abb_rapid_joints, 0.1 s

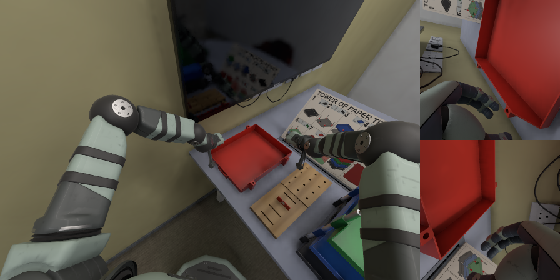R joints 113 7 -7 78 -14 16 -65, 685 -283 129, 46 -45 -76, 70 72 -1, 31, tips 13 17 104, 20 61 105, 5 61 105, -9 34 55. L joints 109 14 41 91 26 24 -68, 614 90 116, 34 33 -88, -72 69 -1, 30, tips 13 -18 104, 20 -61 106, 5 -61 105, -8 -34 55. Torso joints 725. Base. Camera 133 14 706, 65 12 -75, 19 -98 0
T_ROB_R: MoveAbsJ [113.4,7.0,-6.9,78.1,-14.2,16.4,-64.9], vmax, fine, tool0;
T_ROB_R: g_MoveTo 30.7;
T_ROB_R: Set_thumb [12.8,17.5,104.0];
T_ROB_R: Set_index [20.4,60.7,105.3];
T_ROB_R: Set_middle [5.4,60.7,105.0];
T_ROB_R: Set_ring [-8.6,34.0,55.3];
T_ROB_L: MoveAbsJ [108.8,13.5,41.4,91.0,25.8,24.4,-68.0], vmax, fine, tool0;
T_ROB_L: g_MoveTo 30.0;
T_ROB_L: Set_thumb [12.5,-18.1,104.4];
T_ROB_L: Set_index [20.0,-60.8,105.5];
T_ROB_L: Set_middle [5.1,-60.7,105.5];
T_ROB_L: Set_ring [-8.3,-34.0,55.4];
Set_torso [725.5];
Set_base [0.0,0.0,0.0];

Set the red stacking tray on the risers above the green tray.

T_ROB_R: MoveAbsJ [107.8,7.3,-6.6,74.6,-14.5,18.6,-65.1], vmax, fine, tool0;
T_ROB_R: g_MoveTo 31.1;
T_ROB_R: Set_thumb [12.5,17.6,104.0];
T_ROB_R: Set_index [20.4,60.8,105.3];
T_ROB_R: Set_middle [5.2,61.2,104.9];
T_ROB_R: Set_ring [-8.6,34.0,55.4];
T_ROB_L: MoveAbsJ [103.0,12.3,38.5,87.2,20.6,26.8,-70.2], vmax, fine, tool0;
T_ROB_L: Set_thumb [12.4,-18.2,104.4];
T_ROB_L: Set_index [20.1,-61.0,105.5];
T_ROB_L: Set_middle [5.1,-60.7,105.4];
T_ROB_L: Set_ring [-8.3,-34.1,55.1];
Set_base [-0.1,0.0,0.0];
